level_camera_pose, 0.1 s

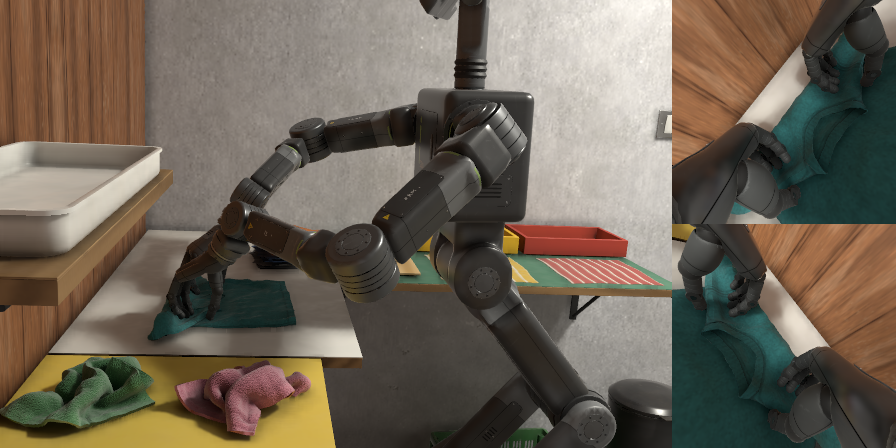R -263 465 1483, -1 100 0, -87 0 -49, 30, tips 15 24 124, 21 69 125, 4 69 125, -13 70 122, -28 72 110. L -247 465 1320, 0 100 0, 95 0 -32, 30, tips 15 -24 124, 21 -69 125, 4 -69 125, -12 -70 121, -28 -71 109. Base. Camera 1283, 1 20 98, 100 -5 0
R434616621499600500413500451030t500500500i500500500m500500500r500500500l500500500 L438616580500600500595500468030t500500500i500500500m500500500r500500500l500500500 B500500500

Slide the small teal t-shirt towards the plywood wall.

R434617621500600500413500451025t500505500i500496500m500495500r500494500l500495499 L438617580500600500595500468025t500495500i500503500m500504500r500504500l500505500
